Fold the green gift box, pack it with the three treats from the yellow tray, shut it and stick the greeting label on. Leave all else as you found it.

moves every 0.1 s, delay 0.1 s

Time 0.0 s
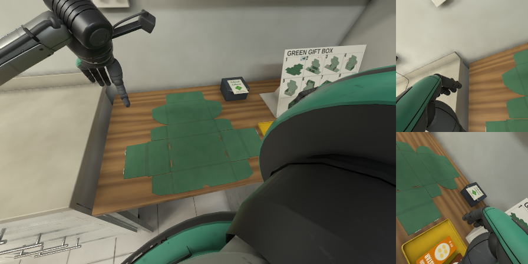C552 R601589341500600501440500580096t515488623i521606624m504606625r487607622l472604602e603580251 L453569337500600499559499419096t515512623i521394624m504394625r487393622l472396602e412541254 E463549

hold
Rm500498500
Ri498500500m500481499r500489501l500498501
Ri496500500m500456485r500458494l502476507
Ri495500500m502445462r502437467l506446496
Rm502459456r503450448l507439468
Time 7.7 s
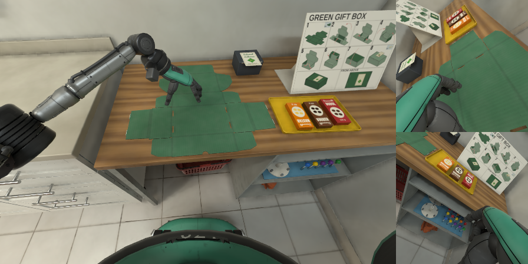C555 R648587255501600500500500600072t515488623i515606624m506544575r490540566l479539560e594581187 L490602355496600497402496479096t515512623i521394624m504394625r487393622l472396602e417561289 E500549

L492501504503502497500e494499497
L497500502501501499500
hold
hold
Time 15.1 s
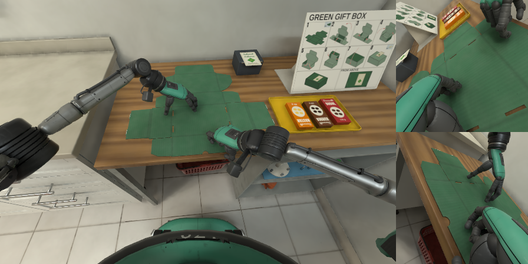C555 R522620315492599509434489575034t515513609i515581610m506544574r490540566l478539560e616573251 L487618358501600501402502482096t515512623i521394624m505394625r487393622l472396602e416567286 E500549

R501504501 L499519499499500502500
R501503502500500500500 Lm498499502
hold
R500503502 Lt501497501m498498502
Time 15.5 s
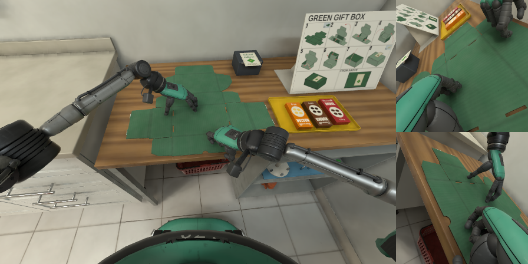C555 R522621316492599509434488574033t515514609i515581610m506544574r490540566l478539560e616573252 L488619359503600502402503482096t515514622i521394624m505395624r487393622l472396602e417568286 E500549

hold
R500503503t500498501
R499502506t501498501 Lt501496501
R499502509 L499518500m497497502
R498502511
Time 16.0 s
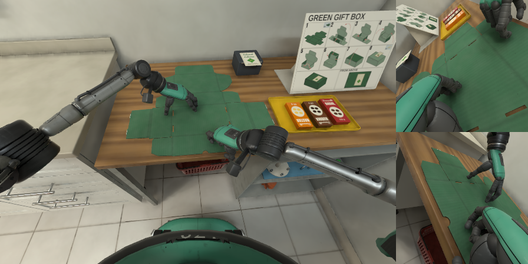C555 R522620316493599509434488574034t515513609i515581610m506544574r490540566l478539560e616574253 L487619359503600502402504482096t515514622i521394624m505395625r487393622l472396602e417568286 E500549

R498502511 Lt501495502
R499502510
Lt501494502m497496502
R501502506t499500501
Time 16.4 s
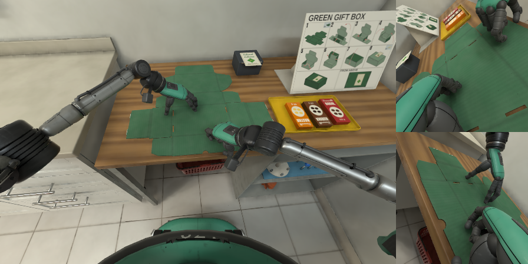C555 R521620319493599509434489575035t516512609i515581610m506544574r490540566l478539560e614575254 L488619359504600502402504482096t515513623i521394624m504395625r487393622l472396602e417568286 E500549

Lm497496501
R500501505
R500500505 Lm497496500
R500498505t497502500
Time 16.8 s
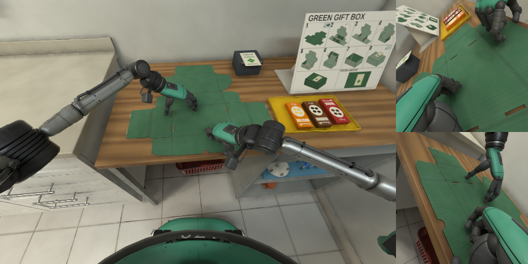C555 R521620319493599509434489575035t517512610i515581610m506544574r490540566l478539560e614575255 L487619359504600502402504482096t515513623i521394624m504394626r487393622l472396602e417568286 E500549

R501497504 Lt501494502
R501496504 Lm496495500
R500496504
R500495504t498502499
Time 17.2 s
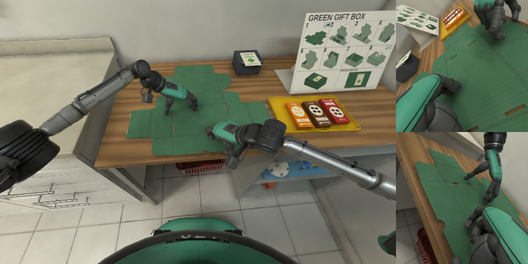C555 R522619319493599509434488575035t516512610i515581610m506544574r490540566l478539560e615574255 L487619358503600502402504482096t515513623i521394624m504394625r487393622l472396602e417568286 E500549

R500494504
R500495504
Rt501500500
hold
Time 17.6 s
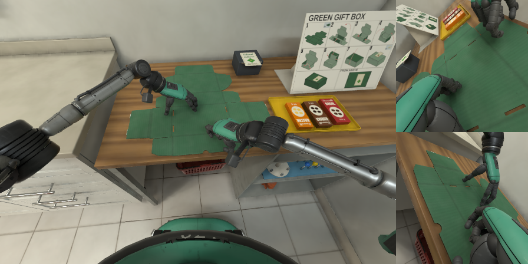C555 R521616320493599509434488575033t514514609i515581610m506544574r490540566l478539560e615574255 L487619358503600502402503482096t515512623i521394624m504394625r487393622l472396602e417568286 E500549

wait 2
R501502503 Lm497496501
R501503504
R500503505
R500502504
hold
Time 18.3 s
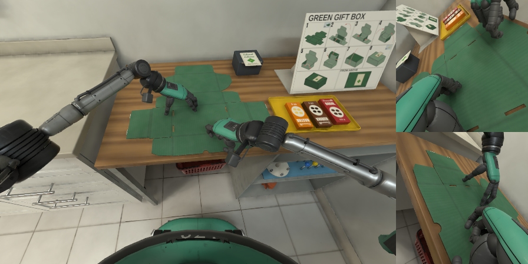C555 R521617320492599509434488574033t515514610i515581610m506544574r490540566l478539560e615574255 L487619358503600502402503482096t515512623i521394624m504394625r487393622l472396602e417568286 E500549

Lt501495502
hold
R501504496
R502507490
R502510492 Lm497495500
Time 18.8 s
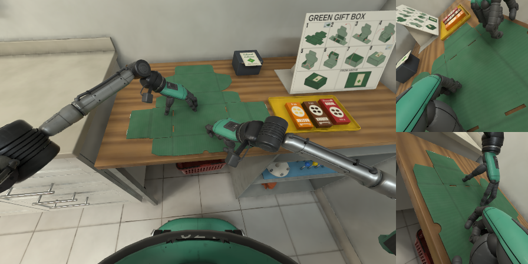C555 R522617319492599509434488574033t515514610i515581610m506544574r490540566l478539560e615574255 L487619358503600502402504482096t515513623i521394624m504394625r487393622l472396602e417568286 E500549

R501512498
R500509502
hold
Rt500499500 Lt502494502
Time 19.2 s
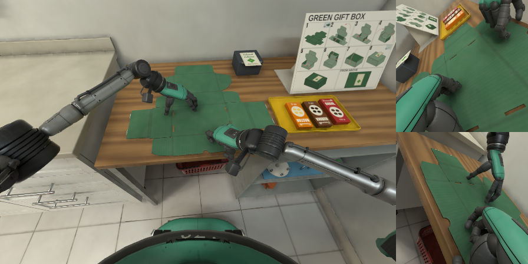C555 R522620316492599509434488574033t515514609i515581610m506544574r490540566l478539560e615574253 L487619358503600502402503482096t515512623i521394624m504394625r487393622l472396602e417568286 E500549

hold
hold
R500503506t501499501
R500503510
R500504512 Lm498496501
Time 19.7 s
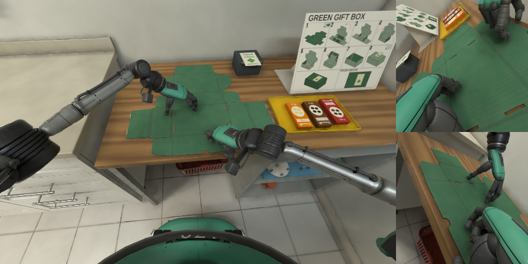C555 R522620317493599509434488574034t515513609i515581610m506544574r490540566l478539560e615574253 L487619359503600502402503482096t515512623i521394624m504393625r487393622l472396602e417568287 E500549

R500505513500499500500
R500505511
R501504508
R501505508
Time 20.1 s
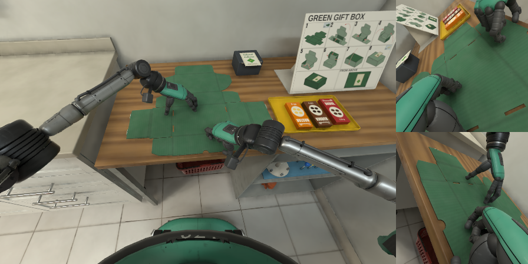C555 R521620320493599509434489574035t518512609i515581610m506544574r490540566l478539560e614575255 L487619359503600502402503482096t515512623i521394624m504393625r487393622l472396602e417568287 E500549

Rt497501501
R501503507
R501502507t496502501
R501501507t495502501 Lm498496501
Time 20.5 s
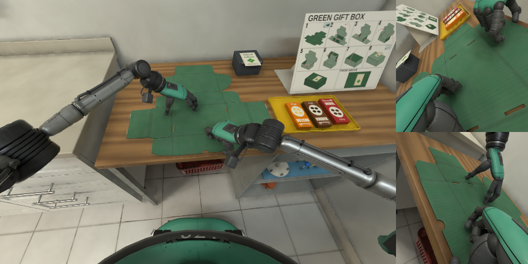C555 R521620320493599509434489574036t518511610i515581610m506544574r490540566l478539560e614575256 L487619359503600502402503482096t515512623i521394624m504393625r487393622l472396602e417568287 E500549

R501500506t495503500
R501498506t494504500 Lt502495501
R500497506t495504499
R500495505
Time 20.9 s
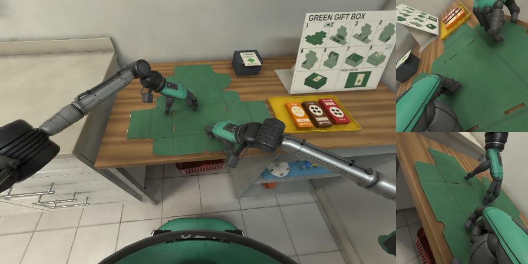C555 R522619320493599509434489574036t515511611i515581610m506544574r490540566l478539560e614575255 L487619359503600502402503482096t516512623i521394624m503393625r487393622l472396602e417568286 E500549

R500493505t496505498 Lm499497501
R500495505t497505498 Lt501495502
Lm500498501
Rt498505497 Lt501494502
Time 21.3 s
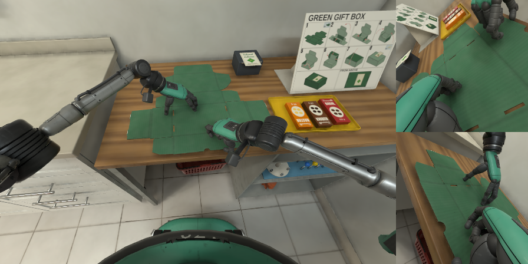C555 R522618320493599509434488574035t514512611i515581610m506544574r490540566l478539560e614574256 L487619359503600502402503482096t516512623i521394624m503393625r487393622l472396602e417568286 E500549

hold
Lt500495501m501498501
Rt499505497
R499498505
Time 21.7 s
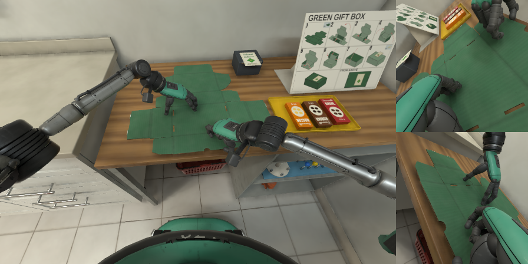C555 R522618320493599509434488574034t514513610i515581610m506544574r490540566l478539560e614574255 L487619359503600503402503482096t516512623i521394624m503393625r487393622l472396602e417568286 E500549

R500489509500499500500t500504498 Lt500494502m501499501
R501479514500498500500 Lt500493502
R500475519t500504498
R498476522e496493517
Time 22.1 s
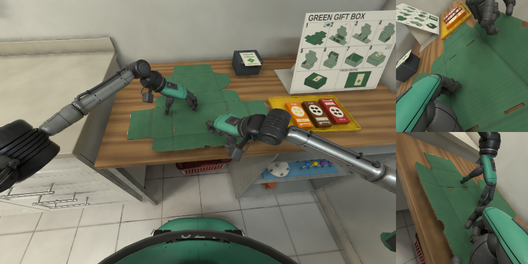C555 R522612323493599509433488573034t517513609i515581610m506544574r490540566l478539560e615573257 L487619359503600503402503481096t516512623i521394624m503392625r487393622l472396602e417568286 E500549

R496479525t499504498 Lm502500501
R496483528
R496489533 Lt500493501
R495496537 Lm503501501
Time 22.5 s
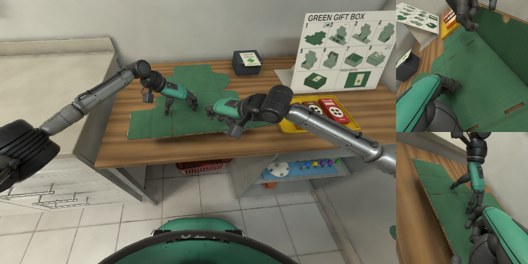C555 R521604331493599509433488573033t518514608i515581610m506544574r490540566l478539560e612571264 L487619359502600503402503481096t516512623i521394624m503392625r487393622l472396602e417568287 E500549

R495505540t498503500 Lt500493501
R495511540t498501501 Lt499494501
R496511533 Lt499496501m502503502
R497512525t498500501 Lt498497500
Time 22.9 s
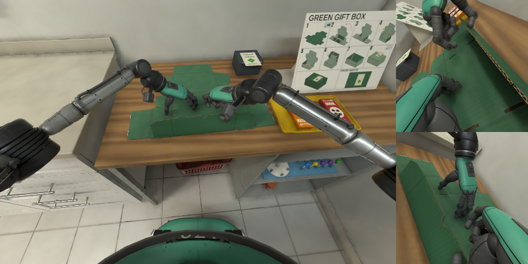C555 R519605345493599508433489573032t518515608i515581610m506544574r490540566l478539560e606572271 L487619359502600502402502481096t516511623i521394624m504391624r487393622l472396602e417568286 E500549

R498513520t497500501 Lm502504502
R499513518t497500502 Lm502504502
R500510513
Rt497500501 Lt498495501m502505503
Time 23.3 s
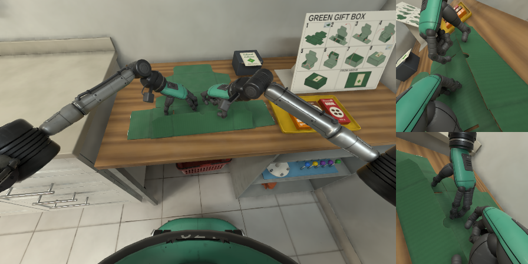C555 R518609353492599508433489573033t518514609i515581610m506544574r490540566l478539560e601574275 L487619359502600502402502481096t516512622i521394624m504392625r487393622l472396602e417568287 E500549

Rt496501501 Lt498495501
Lm503505503
Lt498495501m503506502
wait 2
Lm504506502
hold
Rt495501501 Lm504507502
Lt497495501
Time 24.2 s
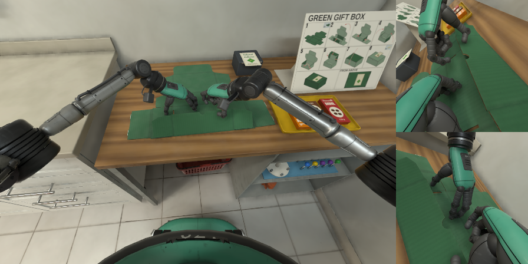C555 R518609353493599509433489573034t518513609i515581610m506544574r490540566l478539560e600574276 L487619359502600503402503481096t516513622i521394624m504392625r487393622l472396602e417568287 E500549

hold
hold
Lm504508502
Rt494501501
hold
hold
hold
Rt494502501 Lm504508503
Lm504509503
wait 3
R502491492501500501500t492498508i500504507
R504479480502500502500t490493514i500509515 Lt496495501m504510503
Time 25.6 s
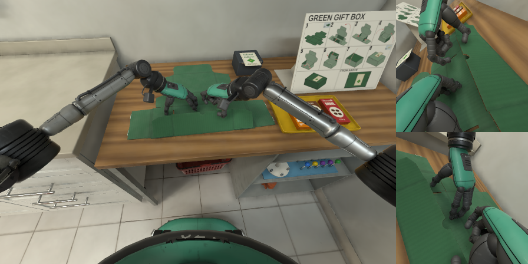C555 R518609353492599509433488573034t517513609i515581610m506544574r490540566l478539560e600574276 L488619359502600503402503480096t515513622i521394624m504393625r487393622l472396602e417568287 E500549

R509476474503500504500t491488512i500514513
R517482473504500505500t499485507i500513507 Lt495494501
R529493475505498505500t508485501i500514500
R537505478506496505500t508488499 Lm503509502
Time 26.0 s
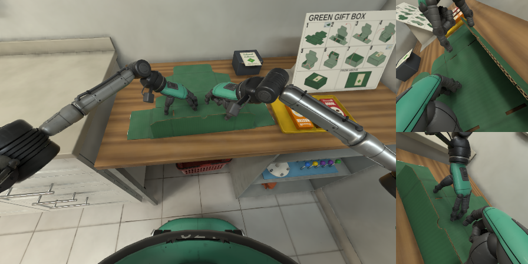C555 R522600343488598514434482573055t507500624i515597625m506544574r490540566l478539560e609571268 L488619359503600502402503480096t516513622i521394624m505393625r487393622l472396602e417568286 E500549

R536514486509493505500
R530519495512492505500t501496499 Lt495494501
R525520501513491506500
R521519506513490506500 Lm502510502
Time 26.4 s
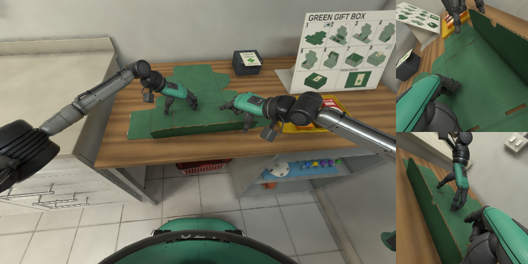C555 R535604336480594526430468563070t515489623i515604624m506544574r490540566l478539560e623562251 L487619359503600502402503480096t516513622i521394624m505393625r487393622l472396602e416568286 E500549

R515513517510490503500 Lt495494501
R507506527507489500500
R495501528502486498500
R487498526498484497500 Lt495494501
